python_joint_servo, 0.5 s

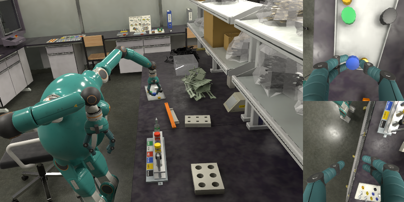R joints 81 104 -50 114 112 -100 3, 359 -398 1101, 0 0 -100, 85 53 0, 42, tips 0 -30 146, 12 29 146, -12 29 147. L joints 41 109 -82 69 -46 53 -15, 235 741 851, 0 0 -100, 89 46 1, 23, tips 0 20 145, 12 -20 146, -12 -21 146. Torso joints 470. Base. Camera 851 -1170 1702, -29 86 -42, 96 28 -8
right.servo_j([1.413, 1.815, -0.869, 1.982, 1.949, -1.739, 0.048])
right.gripper.move(0.042)
right.move_thumb(0.000, -0.030, 0.146)
right.move_index(0.012, 0.029, 0.146)
right.move_middle(-0.012, 0.029, 0.147)
left.servo_j([0.710, 1.898, -1.428, 1.206, -0.794, 0.924, -0.266])
left.gripper.move(0.023)
left.move_thumb(0.000, 0.020, 0.145)
left.move_index(0.012, -0.020, 0.146)
left.move_middle(-0.012, -0.021, 0.146)
torso.move(0.470)
base.move(0.000, 0.000, 0.000)

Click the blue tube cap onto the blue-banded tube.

right.move_thumb(0.000, -0.029, 0.145)
left.servo_j([0.758, 2.053, -1.258, 1.699, -1.100, 0.915, 0.243])
left.gripper.move(0.009)
left.move_thumb(0.000, 0.009, 0.140)
left.move_index(0.012, -0.010, 0.143)
left.move_middle(-0.012, -0.012, 0.143)
